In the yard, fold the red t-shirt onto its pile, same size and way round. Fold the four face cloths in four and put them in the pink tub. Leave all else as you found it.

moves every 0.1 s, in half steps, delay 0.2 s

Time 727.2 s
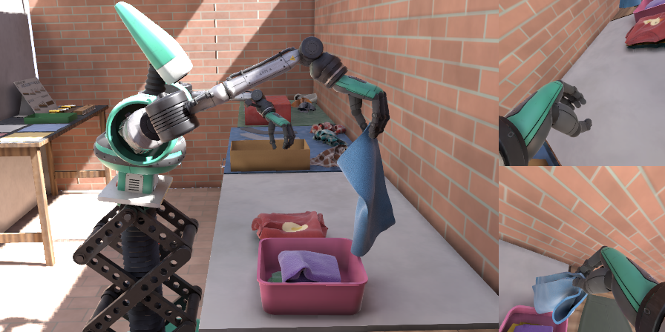C515 R565552515518598496595481474001t518535626i522552626m506551626r487547622l473549609e456543515 L526607717501598479419513557033t515477624i521430625m504429626r487429622l472427609e426561762

R513450567499498494500 L513482500486490509500
R512458570500498496500 L514482502486490509500
R510470571498498496500 L513480500486490509500
R509480569498498496500e511478519 L513482500488490508500
R509488569500498496500 L512484501487490506500
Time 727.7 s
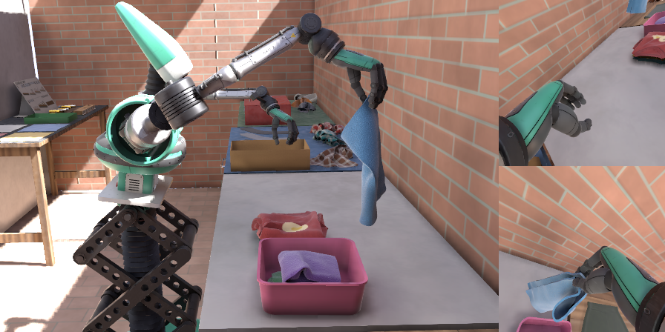C515 R568539531523597495594477476001t518535626i522552626m506551626r487547622l473549609e460536520 L530602717495594468413512549033t515477624i521430625m504429626r487429622l472427609e429563761

R507488570500496496500 L512482501487492506500
R509490573500496496500 L512482501487492506500
R510492575498496496500 L513482500487490506500
R508494576498496496500 L512484501487490506500
R506494577500496496500e518480527 L512484501487492506500
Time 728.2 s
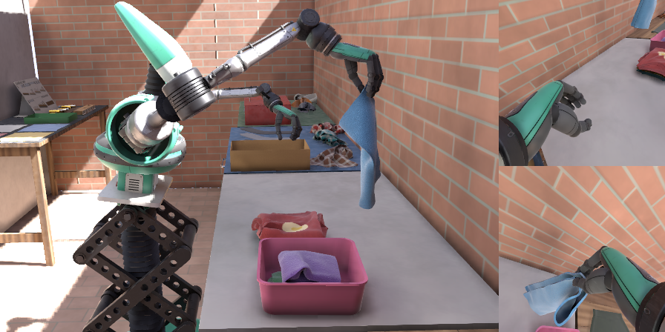C515 R571535550526596495594473478001t518536626i522553626m506551626r487547622l473549609e464532525 L533597717493590457409512540033t515477624i521430625m504429626r487429622l472427609e432564761

R507494579500496496500 L512484501487492506500
R505494580 L512484501487492506500
R505494580499496498500t502544477 L509486500487492504500
R505496578 L509486500487490504500
R504498576501498497500 L509486500488490503500
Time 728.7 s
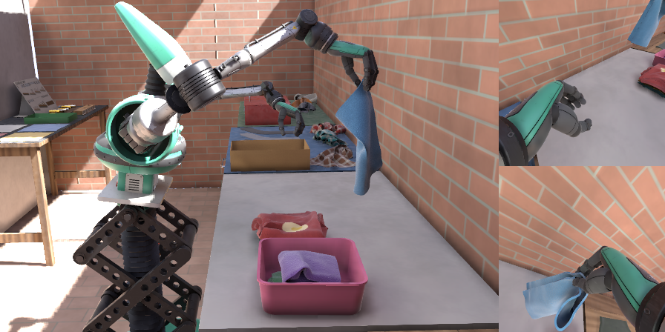C515 R573534570529595494594470481001t518536626i522553626m506551626r487547622l473549609e470528533 L536593716491584446406511532033t515477624i521430625m504429626r487429622l472427609e435565761

R502498577501498497500e518484538 L511484499488492503500
R499498576e516480541 L509484500488492503500
R497498577500496500500 L510486502488492503500
R495500576 L510488502488492503500
R492500575 L509486500488492503500
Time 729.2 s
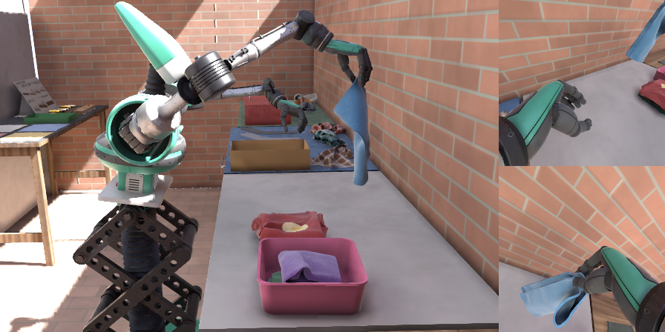C515 R574533590530595495594469483001t518536626i522553626m506551626r487547622l473549609e475524543 L538589716493577436403510523033t515477624i521430625m504429626r487429622l472427609e435565761

R488500572501498502500 L509486500488492503500
R487502573e511484546 L509486500488494503500
R485502574501498502500 L508488498487494502500
R483500575 L506488499489492501500
R480502574499498503500 L507488501489492501500
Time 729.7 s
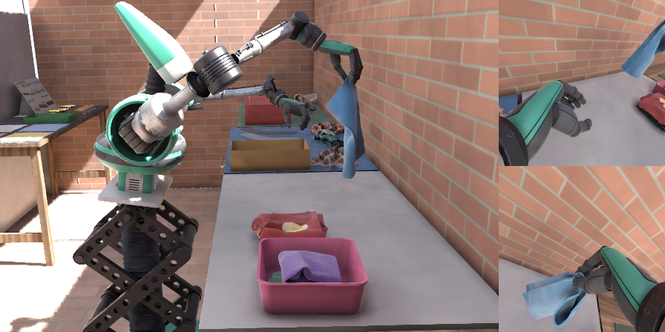C515 R572534610530595496594470485001t519536626i522553626m506551626r487547622l473549609e479521554 L541585716495569428402509516033t515477624i521430625m504429626r487429622l472427609e436565760

R478504573500498504500 L509486500490492503500
R478504573 L509488500490494503500
R478504573502498504500e503490552 L506488499489494501500
R477504567 L506490499491494500500
R477502558500500504500 L504492500492494502500
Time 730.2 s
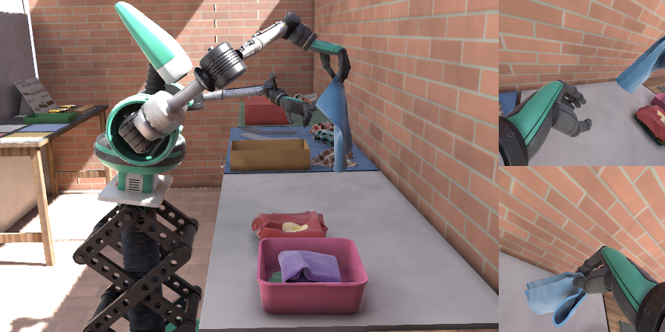C515 R566535629527596496595473486001t519536626i522553626m506551626r487547622l473549609e482519566 L544582716499562422401509508033t515477624i521430625m504429626r487429622l472427609e436565760

R482502545 L504492498494496501500
R488502530 L502494499496496500500
R494502516501498502500 L502496499
hold
hold
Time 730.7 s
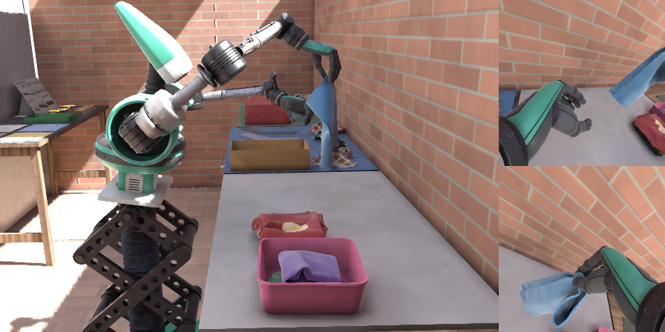C515 R562536642524597497596475486001t519536626i522553626m506551626r487547622l473549609e482518577 L545580716502557418400509503033t515477624i521430625m504429626r487429622l472427609e436565760

hold
hold
hold
hold
hold
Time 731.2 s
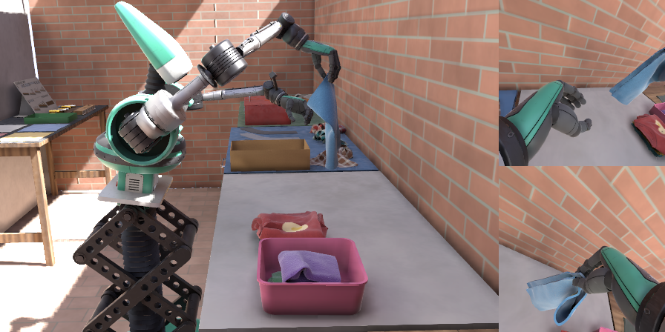C515 R562536642524597497596476486001t519536626i522553626m506551626r487547622l473549609e482518577 L545580715502557418400509503033t515477624i521430625m504429626r487429622l472427609e436565760

hold
hold
hold
hold
hold
